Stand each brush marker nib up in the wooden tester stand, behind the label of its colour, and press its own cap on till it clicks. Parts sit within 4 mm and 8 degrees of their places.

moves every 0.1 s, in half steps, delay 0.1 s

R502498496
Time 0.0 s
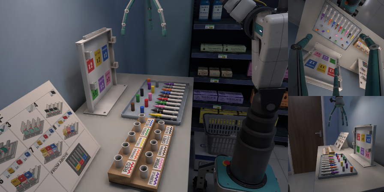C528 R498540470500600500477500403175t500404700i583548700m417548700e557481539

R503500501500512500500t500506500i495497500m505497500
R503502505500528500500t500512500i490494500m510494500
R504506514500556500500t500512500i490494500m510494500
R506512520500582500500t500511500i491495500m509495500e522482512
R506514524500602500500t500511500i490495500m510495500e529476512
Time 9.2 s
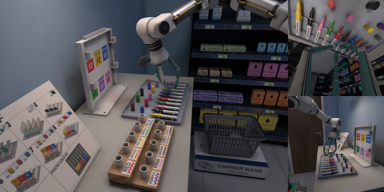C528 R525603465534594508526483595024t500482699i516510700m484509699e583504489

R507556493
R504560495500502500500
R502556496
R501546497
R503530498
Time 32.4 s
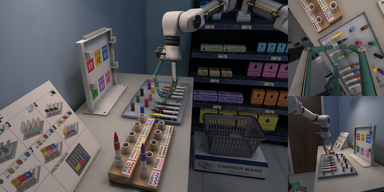C528 R519600444491597479477519595025t500481699i516510700m484510700e604511503

R530502600527534468500e488482489
R530502600525534469500e485484488
R529502603524534467500e486498493
R529504603524532467500e481514496
R529504603524532467500e476522497
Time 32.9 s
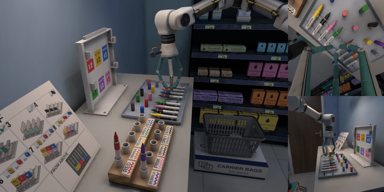C528 R526601466510599495503504600025t500481699i516510700m484510700e602507501

R528508601525532469500e471518493
R526520591523530473500e470516491
R523534578519524478500e467518490
R517542551512516485500e478522495
R510542527e485532503
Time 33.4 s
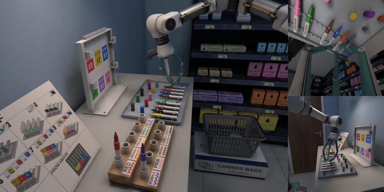C528 R532604487531595506524487596025t500481699i516510700m484510700e597511500

R505528508503502498500
hold
R501502497
hold
hold
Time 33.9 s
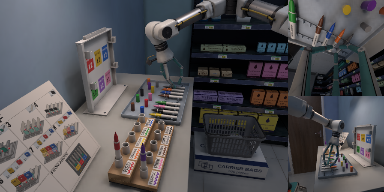C528 R534610490534594507526483595025t500481699i516510700m484510700e596514501

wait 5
R499508496
R499522496500502500500
R501534494
R501534497
R503524498
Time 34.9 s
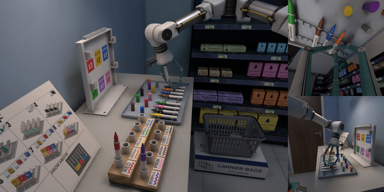C528 R533613490534594507527483595025t500481699i516510700m484510700e595516500

hold
hold
hold
hold
Rt500504501i495497500m504497500
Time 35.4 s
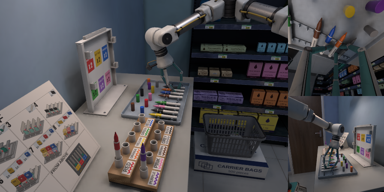C528 R534617490534594507527483595025t500481699i516510700m484510700e595517500

hold
Rt500500501i495497500m505497500
Rt500499499i499499500m505498500
Rt500506498i495497498m504498498
Rt500513496i489494495m509494496
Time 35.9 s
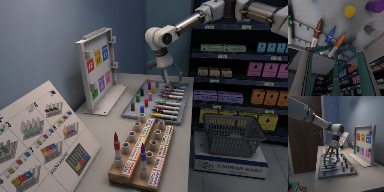C528 R534617490534594507527483595018t500481700i512507700m489507700e595517500

Rt500517495i484490493m513491494
Rt500516495i485489494m513490494
R501488497t500516495i489489495
R501472497t500515495i493488496m508489496
R499448491498498504500i494488496
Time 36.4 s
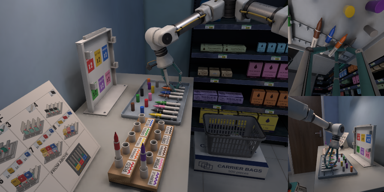C528 R534616490534594507527483595009t500484699i505507698m494507698e595517500

R494428480494492509500m507488496
R486424461489482517500
R479434439484474523500i494488496m506488496e530480509
R470452422480470528500e528490510
R466466412476468530500i495487496e523496509
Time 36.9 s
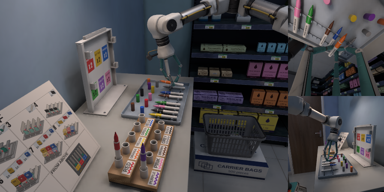C528 R530604483525597504519491598009t500484699i506506698m493506698e599513502

R464478409475468531500e521504510
R463480407476466533500i496487496m505488496e515508509
R463480407476466533500e518508510
R463480407476466533500
R463482407476468533500i496488497m503488497
